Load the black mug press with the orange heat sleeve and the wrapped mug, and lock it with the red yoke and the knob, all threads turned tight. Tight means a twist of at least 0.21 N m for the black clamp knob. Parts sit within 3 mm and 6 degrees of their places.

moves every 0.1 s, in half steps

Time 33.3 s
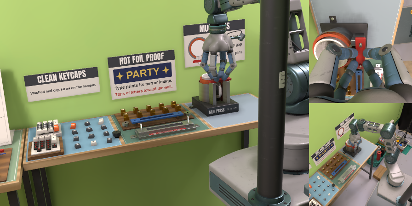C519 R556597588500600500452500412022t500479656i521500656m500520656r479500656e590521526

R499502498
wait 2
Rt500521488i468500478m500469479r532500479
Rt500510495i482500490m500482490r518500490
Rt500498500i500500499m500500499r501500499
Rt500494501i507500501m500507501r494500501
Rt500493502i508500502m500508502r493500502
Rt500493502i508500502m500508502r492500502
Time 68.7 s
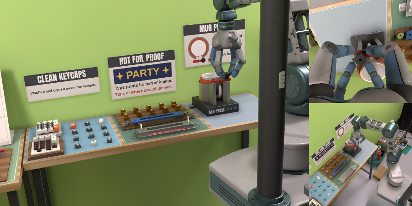C519 R564594590500600500416500555040t500470657i529500657m500530657r470500657e595522526

R500500500500390500500
R500500500500390500500
R500500500500388500500
R500500500500388500500
R500500500500390500500
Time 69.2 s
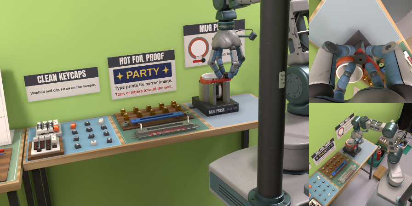C519 R564595591500600500409500458040t500470657i529500657m500530657r470500657e596522526

R500500500500394500500
R500500500500408500500
R500500500500428500500e507508502
R500500500501458502500
hold
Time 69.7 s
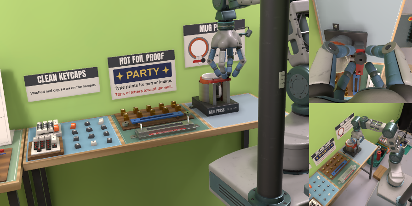C519 R564595591500600500460500408040t500470657i529500657m500530657r470500657e597524527

hold
hold
hold
Rt500512500i488500500m500489500r512500500
hold
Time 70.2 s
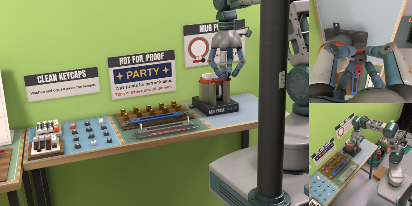C519 R564595591500600500460500408030t500476658i524500658m500525657r475500658e597524527

Rt500508500i493500500m500489500r511500500
Rt500502498i495500497m500497498r504500498
Rt500506496i489500494m500491495r509500494
Rt500508495i486500492m500488493r512500492
R500498500500514500500t500506497i490500495m500491495r509500495
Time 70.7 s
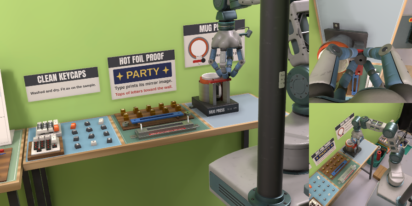C519 R564595591500600500459500409025t500478657i522500657m500523657r478500657e597524527

R500498500500540500500
R500498500500568500500
R500498500500592500500i489500495
R500498500500606500500t500507497i488500494m500489495r511500495
R499498498500610500500t500508496i486500493m500487494r513500494
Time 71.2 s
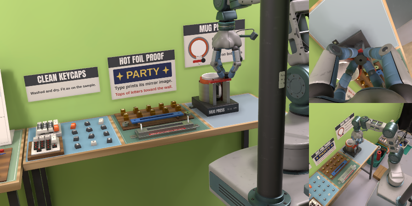C519 R564595591500600500408500460025t500478657i522500657m500523657r478500657e597523526

R500498500499610498500
R498496501499610498500i486500493
R498496501500612500500
R500496500500612500500
R500496500500610500500e500500500
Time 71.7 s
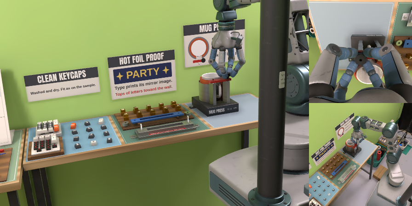C519 R564595590500600500417500556025t500478657i522500657m500522657r478500657e595522526

R498496501500610500500
R500496500500610500500
R498496501500610500500
R500496500502610499500
R500496500502612499500
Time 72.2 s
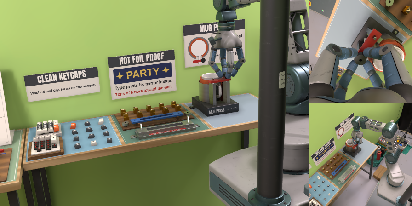C519 R564595590500600500503500600025t500478657i522500657m500522657r478500657e594521525

R500496500500612500500e500498500
R500496500500610500500
R500496500500610500500
R500496500500610500500
R500496500500610500500
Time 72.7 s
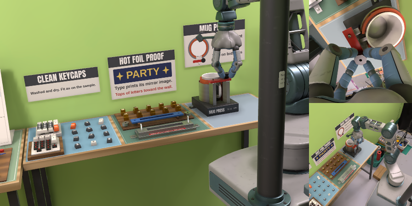C519 R564595590500600500586500551025t500478657i522500657m500522657r478500657e592520525

R500496500500610500500
R500496500502612499500
R500496500502612499500e495500496
R500496500500610500500
R500496500500610500500
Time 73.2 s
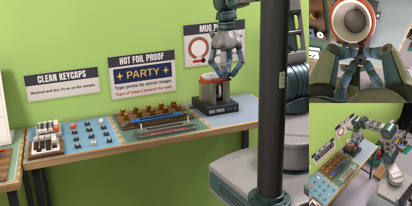C519 R564595591500600500589500455025t500478657i522500657m500522657r478500657e590520524

R500496500500600500500
R500496500500584500500
R500496500500558500500
hold
R499496498502506499500t500506498i488499495m501489495r511499495
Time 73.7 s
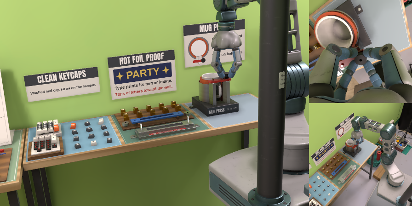C519 R564595591500600500553500415025t500478657i522500657m500522657r478500657e588519523

Rt500504498i490499496m501491496r509499496
R500496500500500500500m501491496
R500496500t500505498m501491496
Ri490499495m501491496
Rt500504499i492500497m501493497r506500497
Rt500501499i497500499m500498499r502500499
Rt500499500i501500500m500501500r499500500
Rt500497500i503500500m500503500r497500500
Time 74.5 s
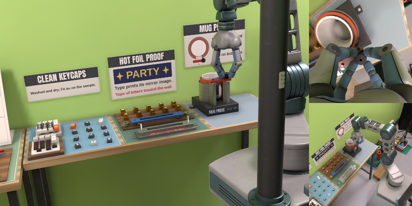C519 R564595591500600500553500415028t500477657i523500658m500524657r477500657e588519523

Rt500495500i505500500m500504500r495500500
Rr496500500
Rt500497500i504500500r497500500
Rt500498500m500502500r498500500
hold
Rr499500500
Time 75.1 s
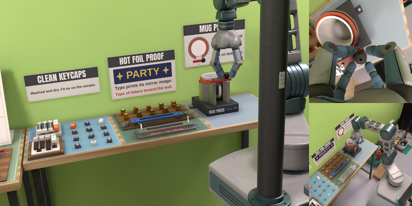C519 R564594591500600500553500415038t500471657i529500658m500528657r471500657e588519523

R500500500500496500500
R500500500500472500500
R500500500500446500500
R500500500500418500500
R500500500500400500500e516502505
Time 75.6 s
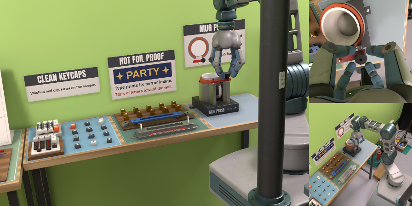C519 R564595591500600500580500440039t500471657i529500658m500529657r471500657e589520524

R502500499500392500500
R502498499500390500500
R500500500500390500500
R498500501500390500500
R500500500498390501500
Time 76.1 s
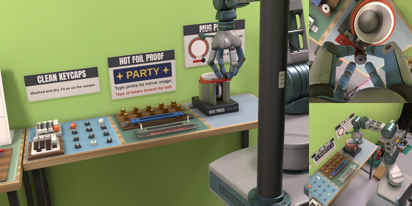C519 R564595591500600500594500534039t500471657i529500658m500529657r471500657e592520525

R500500500498390501500
R500500500500390500500
R500500500500390500500
R500498500500390500500
R500500500500390500500e514506505
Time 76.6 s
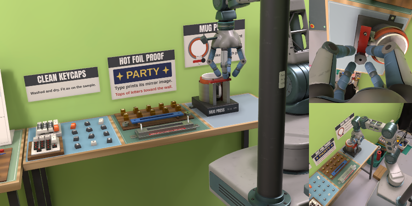C519 R564595591500600500522500598039t500471657i529500658m500529657r471500657e593521525

R500500500500390500500
R502500499498390501500
R498500501498388501500
R500500500500390500500
R500500500500390500500
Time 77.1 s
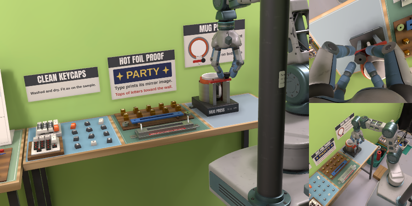C519 R564595591500600500429500570039t500471657i529500658m500529657r471500657e595522526

R500500500500390500500
R500500500500390500500
R502500499500390500500
R500500500500390500500
R500500500500390500500
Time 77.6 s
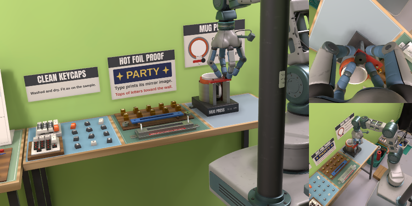C519 R564595590500600500401500488039t500471657i529500658m500529657r471500657e596522526

R500500500500390500500
R500498500500392500500
R500500500500408500500e506508501
R500500500501428502500
R500500500501458502500
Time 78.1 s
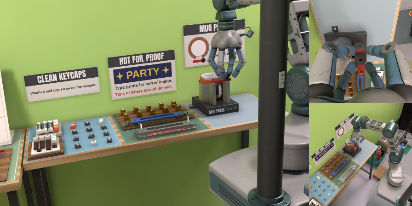C519 R564595590500600500454500411039t500471657i529500658m500529657r471500657e597524527

hold
hold
hold
Rt500511500i488500500m500489500r511500500
hold
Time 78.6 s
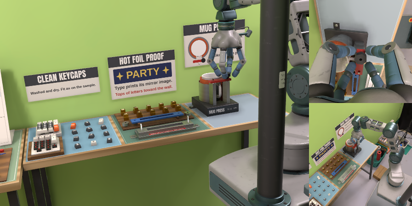C519 R564595591500600500460500408034t500474657i527500658m500527657r473500657e597524527

Rt500505500i495500499m500495500r505500500
Rt500502498i494500496m500496497r504500497
Rt500505496i489500493m500490494r509500494
Ri489500495m500491495r509500495
R500498500500514500500i490500496
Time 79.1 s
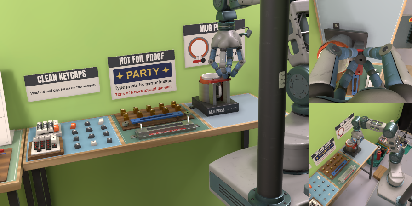C519 R564595591500600500460500408025t500478656i522500657m500522656r479500656e597524527

R500498500500540500500
R500498500500568500500
R500498500500592500500m500491496
R500498500500606500500t500506498i488500495m500490496r510500496
R500498500500610500500t500507497i487500494m500488495r511500495
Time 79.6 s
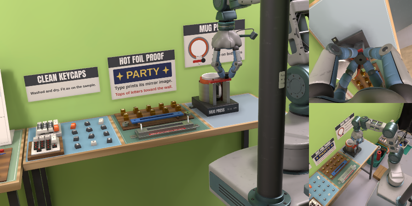C519 R564595591500600500413500451024t500478656i522500657m500522656r479500656e596523526

R500498500500610500500i486500494r512500495
R500498500500610500500i486500493m500488494
R500498500500610500500e500500503
R500498500500612500500
R500498500500612500500
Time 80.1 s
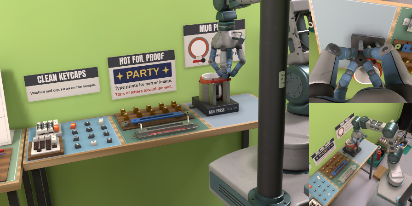C519 R564595591500600501412500547024t500478656i522500657m500521656r479500656e596522526

R500498500500610500500
R500496500500610500500
R500496500500610500500
R500498500500610500500
R500496500500610500500
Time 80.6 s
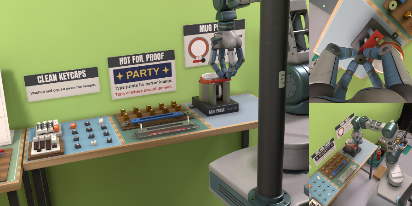C519 R564595591500600500493500600024t500478656i522500657m500521656r479500657e594521525

R500496500500610500500e500500500
R500496500500612500500
R500496500501612502500
R500498500500610500500
R500496500500610500500
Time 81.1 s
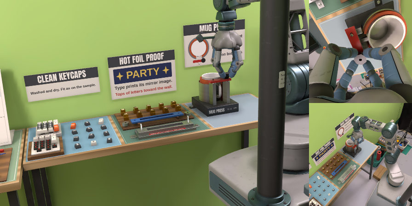C519 R564595591500600500580500560024t500478656i521500657m500521656r479500657e593520525

R500496500500610500500t500506497i490499495m501491495r510499495
R500496500502610499500t500507497i488499494m501489495r512499494
R500496500502612499500i487499494m500488494r513499494
R500496500500612500500i487499494r512499494e495500496
R500496500500610500500i488499494r512499494
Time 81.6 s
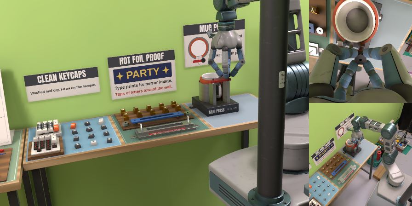C519 R564595591500600500593500464023t500479656i521500656m500521656r479500657e590520524

R500496500500600500500t500504499i492499497m500493497r508499497
R499498498500586500500t500504498i492499497m500492497r509499496
R499498498500558500500t500505498i490499496m500490496r511499495
R500498500499528498500t500507497i488499495m500488495r512499494
Ri487499494m500488494r513499494
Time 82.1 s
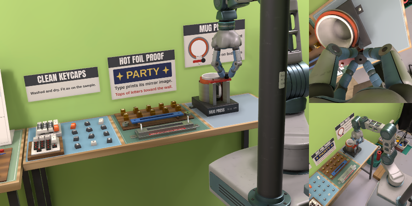C519 R564595591500600500554500416024t500479656i521500657m500521656r478500657e588519523

Ri487499494r513499494
Ri488499494r513499494
Ri488498494r513499494
Ri488498494r513498494
R499500498i488498494r513498494
Ri488498494r513498493
Ri488498494r513498493
R500500500i488498494r513498494
Ri488498494r512498494
Ri488498494r513498494
Rt500505498i491499496m500491496r510499496
Rt500502500i497500499m500497499r503500499
Rt500499500i501500500m500501500r499500500
Rt500497500i503500500m500503500r497500500
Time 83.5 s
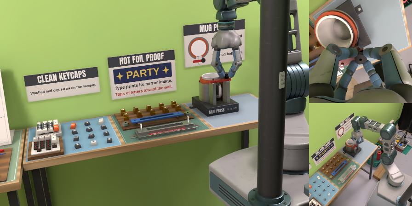C519 R564595591500600500554500416025t500478657i522500657m500522657r478500657e588519524

Rt500495500i505500500m500505500r495500500
Rt500491500i509500500m500508500r492500500
Rt500494500i507500500
Rt500496501m500504501
hold
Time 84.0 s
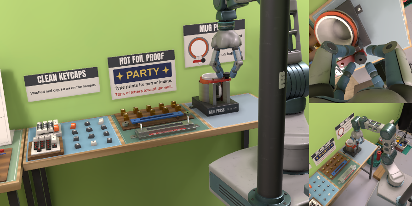C519 R564595591500600500554500416042t500469657i531500657m500530657r469500657e588519524

R500492500
R500480500
R499464498
R499452496
R503440480e512496479
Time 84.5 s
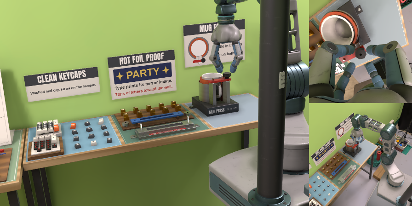C519 R564588590500600500554500416043t500469658i531500657m500531658r469500657e588519522

R507434462
R511434440500500500500
R510440429e510494436
R510452429e503498433
R508468437e503502443
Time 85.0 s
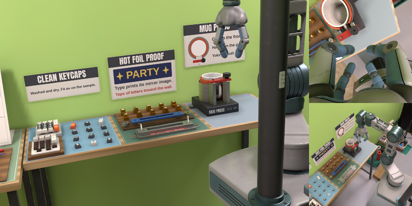C519 R567572575500600501553501416043t500469658i531500657m500531658r469500657e592518508

R506484454
R504494472
R502498486
hold
hold
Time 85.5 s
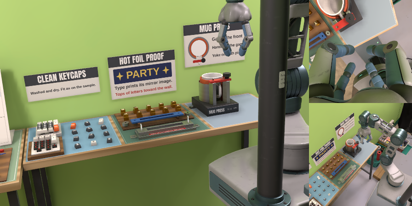C519 R568570568500600500554500416043t500469658i531500657m500531658r469500657e593518502

hold
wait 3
R501502502
hold
R500500500
hold
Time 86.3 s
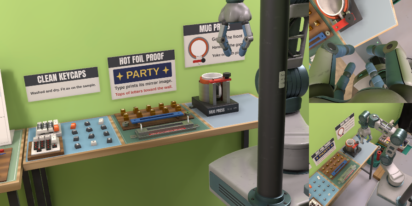C519 R568570568500600500554500416043t500469658i531500657m500531658r469500657e593518502

hold
hold
hold
hold
hold
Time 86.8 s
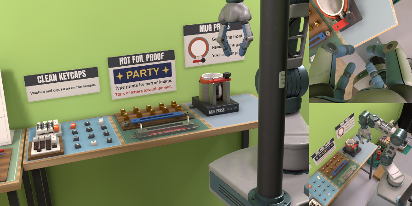C519 R568570568500600500554500416043t500469658i531500657m500531658r469500657e593518502

done
